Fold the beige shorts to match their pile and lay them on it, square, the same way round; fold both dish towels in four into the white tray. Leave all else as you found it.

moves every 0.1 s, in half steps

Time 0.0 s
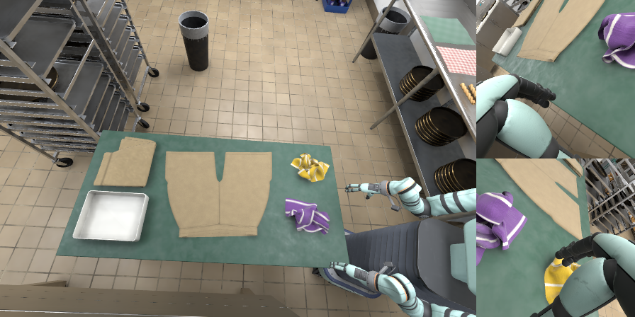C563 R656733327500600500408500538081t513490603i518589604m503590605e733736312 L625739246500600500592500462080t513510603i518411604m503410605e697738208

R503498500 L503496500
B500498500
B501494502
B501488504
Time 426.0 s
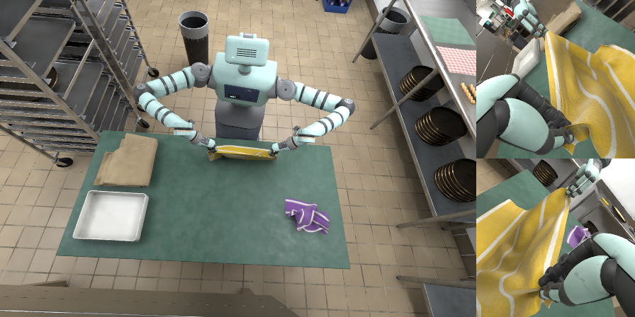C563 R480735379511599498597489479000t512534605i519541605m504543605e399696433 L557735377489599498598511517000t512470604i517459605m504461605e643696425

R497532466499496502500 L497530466498506499500e486528468
R499530467499496502500 L497532466498504499500
R499532467499496502500 L499532467498504499500
R499532467499496502500 L499532467500504497500
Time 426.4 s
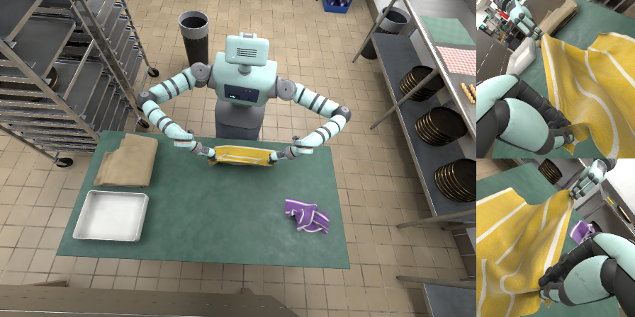C563 R480743371510599498598490483000t511534605i519541605m504543605e403702428 L557743369490599499599510513000t512470604i517459605m504461605e640702419

R499532467499496502500 L500530466500504497500
R497532466499496502500 L499532467498506499500
R497532466499496502500 L499532467498506499500
R499530467499496502500 L499530467
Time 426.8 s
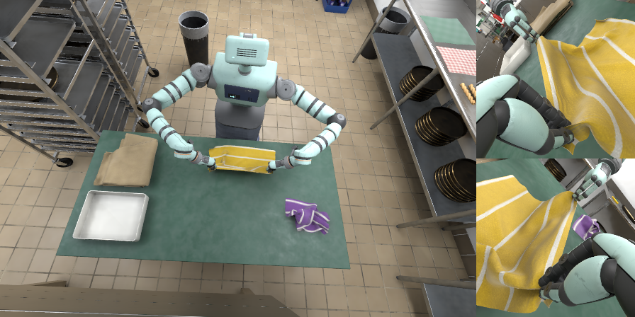C563 R479751363509600499599491486000t511534605i519541605m504543605e407707423 L557751361491600499599509509000t512470604i517459605m504461605e636709413

R499530470499496502500 L498530469500504497500
R499530470 L498530469
R498530469499496502500 L498528469500504500500
R498528469 L498528469
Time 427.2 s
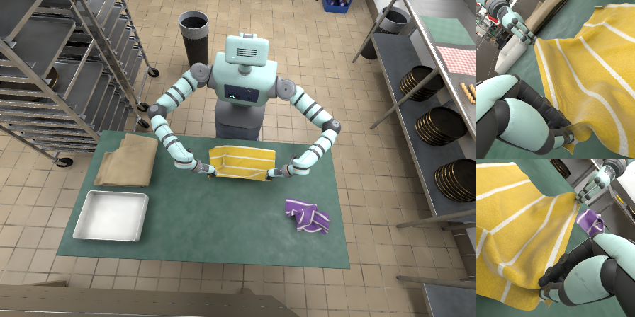C563 R479758356508600499599492489000t511534605i519541605m504543605e413712418 L557758353491600500599509506000t512470604i517459605m504461605e631715408

R499528470500498500500 L499528470498504499500
R498528472500498500500e533514477 L498528472
R497528473499496502500 L497526473498502499500
R499526474 L499526474498504499500
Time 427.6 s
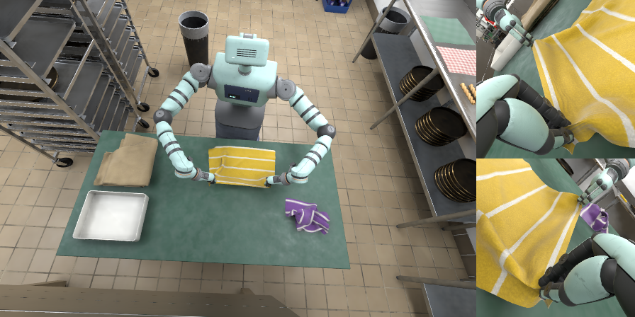C563 R479765349508600500599492491000t511534605i519541605m504543605e420716414 L556765346492600500600508503000t512470604i517459605m504461605e626720404

R500524476499498502500 L499526474498504499500
R499524477499498502500 L499524477
R498524479499498502500 L499524477498502499500
R498524479 L498524479
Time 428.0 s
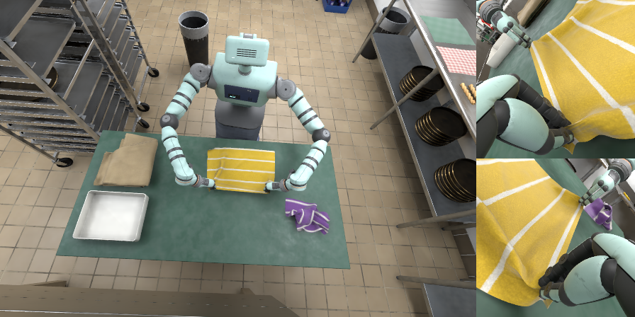C563 R479770344507600500599493493000t511534605i519541605m504543605e427719411 L556771341493600500600507501000t512470604i517459605m504461605e621724401

R498524482 L498522482
R499522484 L498520482
R499520484 L499520484
R499518487 L499518487
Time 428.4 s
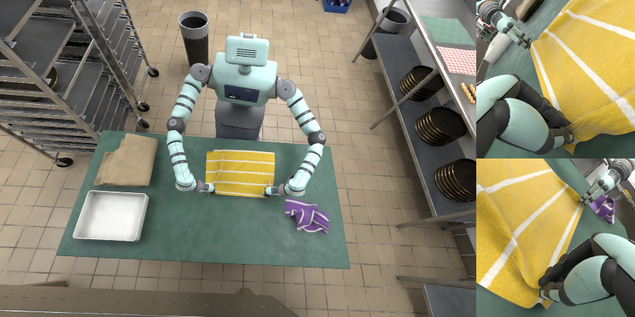C563 R479776339507600500599493493000t511534605i519541605m504543605e435722408 L556776337493600500600507501000t512470604i517459605m504461605e616727399

R501510496 L499510494
L497500500
hold
hold
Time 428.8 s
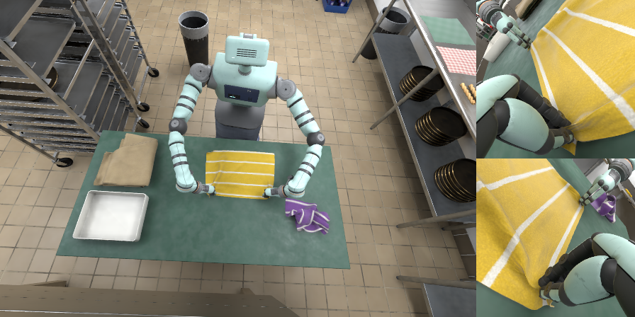C563 R479778338507600500599493493000t511534605i519541605m504543605e437723407 L556778336493600500600507501000t512470604i517459605m504461605e615728398

hold
L500496503500502500500
R498496503
L499496502
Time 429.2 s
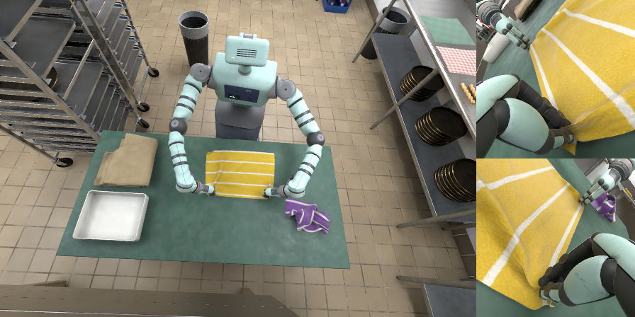C563 R479778338507600500599493493000t511534605i519541605m504543605e437723407 L556778336493600500600507500000t512470604i517459605m504461605e615728398

hold
hold
R497496505 L503496502
R494496505t503512495i498496498m500500499 Lt502489496i501504498m499498499
R493496507t502494499i500514502m499512500 L505496503t501505500i501488502m499484501
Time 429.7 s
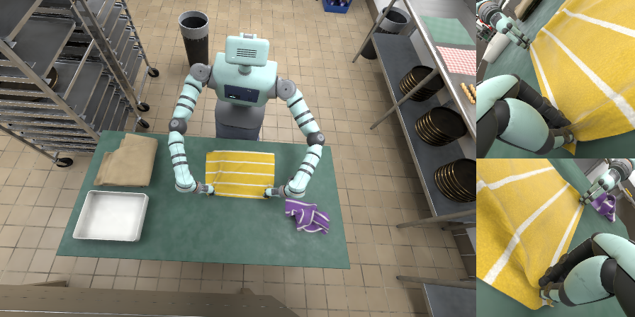C563 R478778338507600499599493493000t511534605i518542605m504544605e437723407 L557778336493600500600507500000t512470604i517458605m504459605e615728398

R493496507t501480500i499521501m500521500 L506496502t501516500i501478501m499475500
R492496504t502477500i499521500m500520500 L506496502t501519500i500478500m500478500
R492496504t500482500i499516499m500514500 L505498503t500515500i500483499
R494496505i500508499m500506500 L505498503t500507500m500494500
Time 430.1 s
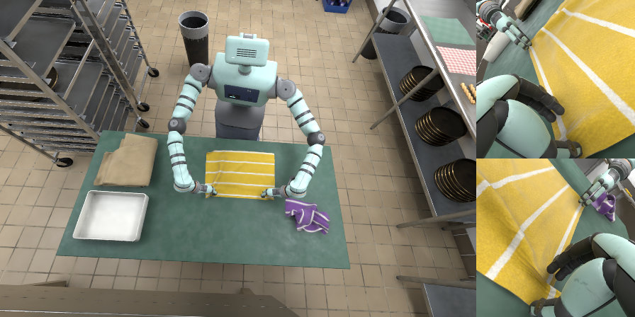C563 R476778338507600499599493493038t513514605i518564606m503565605e436723408 L558778336493600500600507500037t513486604i518436606m504436605e615728399

R494498505t500498500 L505496503
R494496505 L505496503i500499500
R494496505 L506496502
R494496505 L506496502
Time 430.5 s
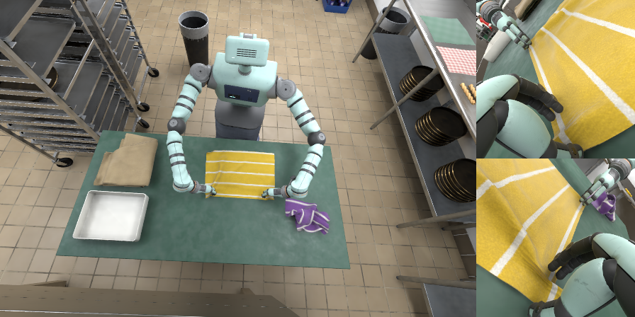C563 R475778338507600499600493493041t513513605i518566605m503566605e436723408 L560778335493600500600507500040t513488604i518434605m503434605e616728399

R492496504 L505498503
R492496504 L505498503
R494496505 L505496503
hold
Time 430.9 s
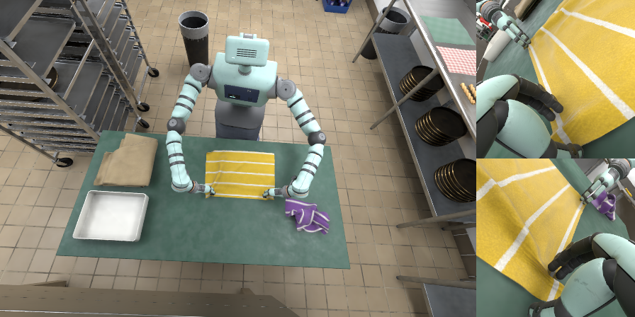C563 R474778338507600499600493493041t513513605i518566605m503566605e435723408 L561778336493600500600507500040t513488604i518434605m503434605e616728399

R497494505 L500492503
R499486504 L500478503
R499478504500498500500 L502460504e505476493
R498472506 L502452504501498498500
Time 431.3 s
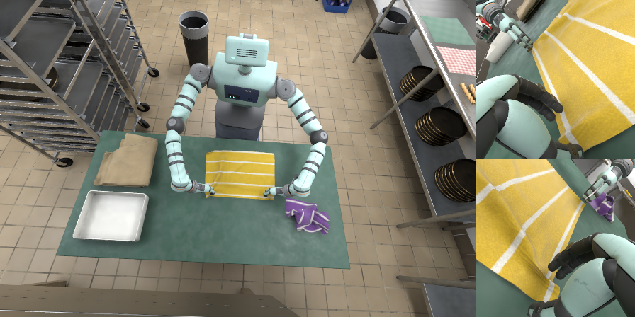C563 R473776338507600500600493493041t513513605i518566605m503566605e434722408 L561774336493600500600507500040t513488604i518434605m503434605e618725399

R500468507 L501452506
R498466506 L499460512500500497500
R497466508 L498470520500502497500
R497468510500506500500 L494474533500502497500
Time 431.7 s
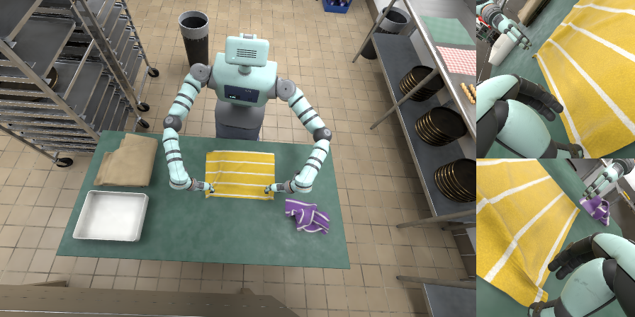C563 R473769339507600500600493494041t513513605i518566605m503566605e431719409 L561766338495600500600505500040t513488604i518434605m503434605e621720400

R500470514500510503500 L490474545500502497500
R499472522500512503500 L487478557501502496500
R500472527500514503500 L486480568
R502476531501514506500 L483482576501502498500
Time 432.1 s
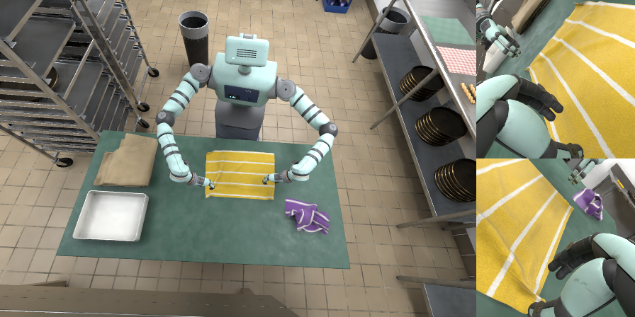C563 R473763343504600499598496483041t513513605i518566605m503566605e423716412 L559761351498600499600502499040t513488605i518434605m503434605e627717405

R503478534502514504500 L481486582501502498500
R503482534500512503500 L479490581501502498500
R503486534500510503500 L480492579501502498500
R502490531500510503500 L482494573501502498500
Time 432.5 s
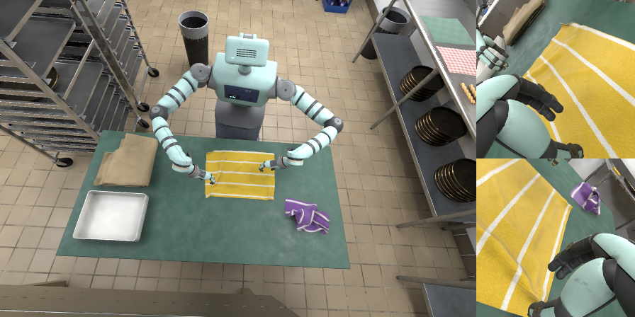C563 R474760349501600499597499475041t513513605i518566605m503566605e415712417 L555760367499600499600501498040t513488605i518434605m503434605e634713411

R503492527502508501500 L483496562501502498500
R501494516 L489496536
R500496507
R500496503500500500500
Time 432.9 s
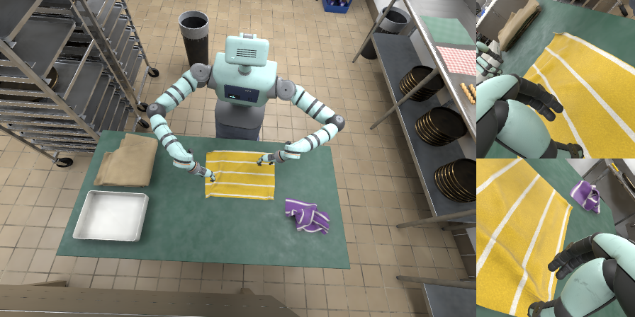C563 R474759353500600500596500472041t513513605i518566605m503566605e412711419 L553759375500600500600500497040t513488605i518434605m503434605e636712413

hold
L500498503 B500499501
B500494509
R498498503 B499484523
